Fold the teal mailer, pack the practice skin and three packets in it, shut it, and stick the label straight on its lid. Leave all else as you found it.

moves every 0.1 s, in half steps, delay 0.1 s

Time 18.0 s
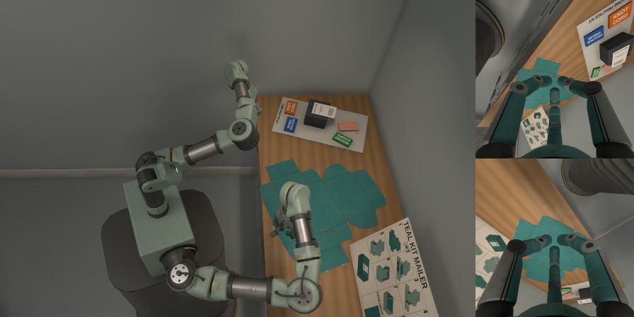C555 R540803390500600500464500593011t500486647i512506646m488506646e543764323 L515798524535594500520493598012t500514646i512493647m488493647e501752455

L474456538496402463500
L474446536497406457500
L475436532498408451500
L475426528500414447500
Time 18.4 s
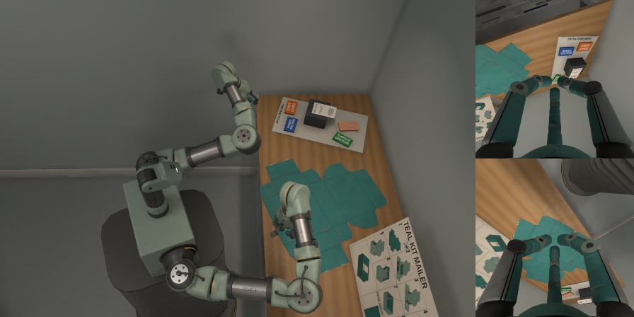C555 R540803390500600500464500593011t500486647i512506646m488506646e543764323 L511791531548585522463497593012t500514646i512493647m488493647e504759455

L476418521503420446500
L480414511509432453500
L488422502517448470500e515574496
L497438495523464496500e512578500
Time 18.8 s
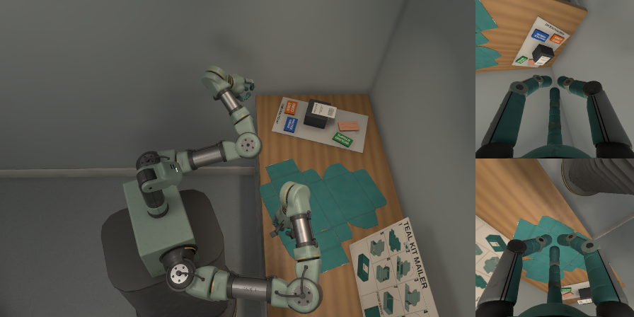C555 R540803390500600500464500593011t500486647i512506646m488506646e543764323 L508777535555569548427511568012t500514646i512493647m488493647e506767454

L506454491529476521500e510584504
L512466486532484540500e508588503
L518472478534486552500e504588499
L523476471538486557500e502592498
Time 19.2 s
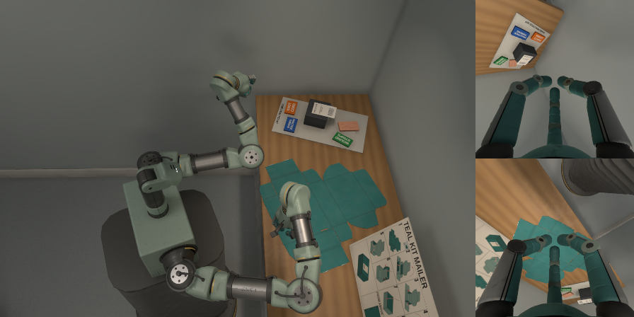C555 R540803390500600500464500593011t500486647i512506646m488506646e543765323 L509769534539564566418492557012t500514646i512493647m488493647e508780453

L528476464540486557500e498592498
L530476464546482556500e494596501
L528464474558474554500e489596506
L526456488569468547500e484598512
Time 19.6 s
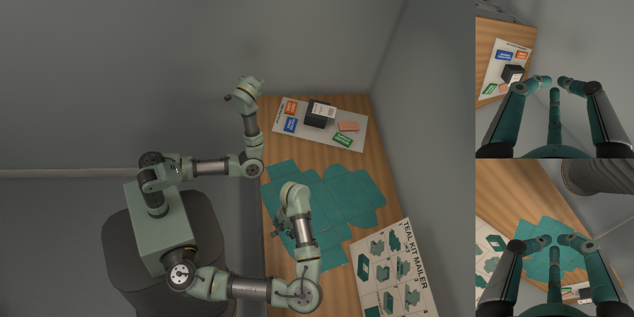C555 R540803390500600500464500593011t500486647i512506646m488506646e543765323 L513765529511555583423452542012t500514646i512493647m488493647e508794452

L528444500575470536500e481590517
L538434504579478525500e478580523
L551430498581490515500e476574525
L569432487583500511500e474572524
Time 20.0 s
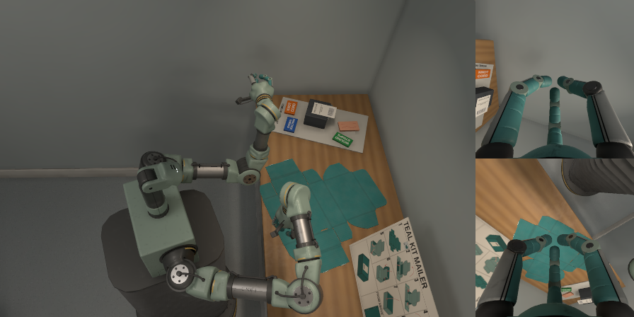C555 R540803390500600500464500593011t500486647i512506646m488506646e543764323 L518754529488515598432427503012t500514646i512493647m488493647e506809454

L586438471583510511500e472570526
L596446454586516518500e469570530
L589448437592512531500e462572538
L557448422599488550500e453574555
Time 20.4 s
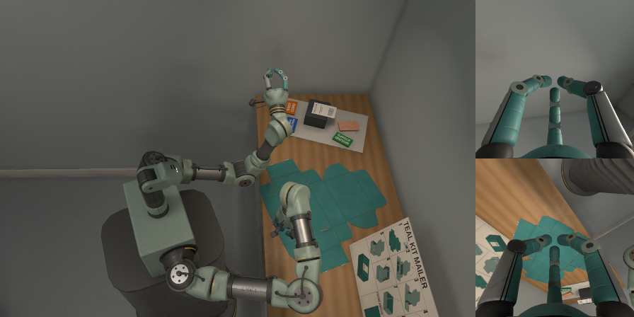C555 R540803390500600500464500593011t500486647i512506646m488506646e543765323 L533743523493467594438428470012t500514646i512493647m488493647e502820458

L514448411601456563500e449566569
L483454404597428564500e448554575
L472462398590412559500e450542575
L479478391587406552500e450534573
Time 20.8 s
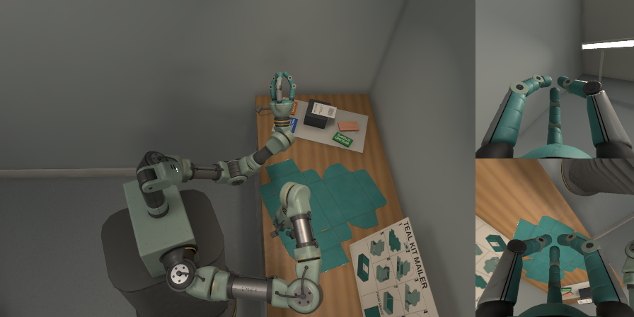C555 R540803390500600500464500593011t500486647i512506646m488506646e543764323 L537734507495420560476443422012t500514646i512493647m488493647e494832466

L494496382590404549500e445530578
L522514374600412548500e437522593
L546530386601442554500e428508612
L559538418584484560500e426490620
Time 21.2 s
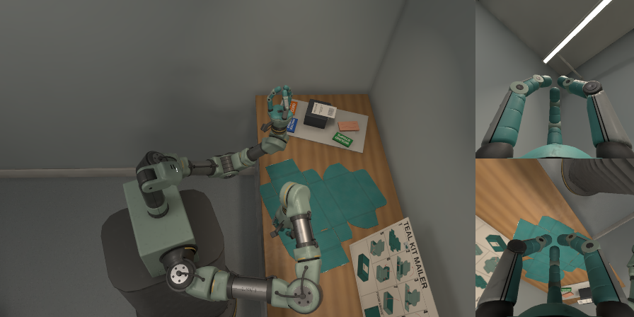C555 R540803390500600500464500593011t500486647i512506646m488506646e543764323 L538733485504400509533493406012t500514646i512493647m488493647e485838478

L560538455556518566500e429474618
L553538482531534570500e434464607
L547540499515538573500e436458599
L543548509505536574500e435456591
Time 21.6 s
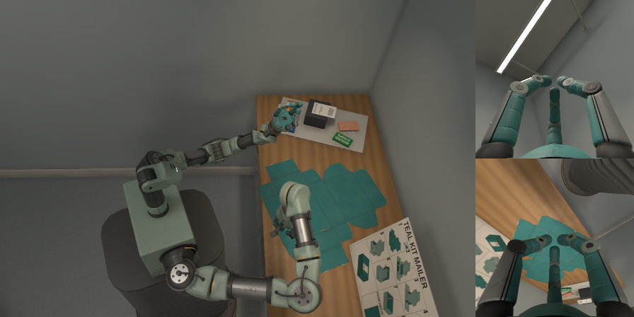C555 R540803390500600500464500593011t500486647i512506646m488506646e543765323 L550741476539411476519534408012t500514646i512493647m488493647e473836497

L540558518496532574500e434452585
L534568528490526575500e433452578
L529578537484518576500
L519584546480512576500
